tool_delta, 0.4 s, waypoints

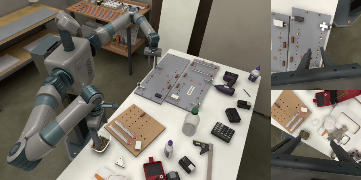R -179 806 509, 0 100 -1, -13 -1 -99, 122. L 120 983 1240, 1 100 1, -98 0 22, 38. Base. Camera 1971, -1 71 70, 100 2 0

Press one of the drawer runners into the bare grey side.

R500500500500500500500 L618523499500501564500 B500500500
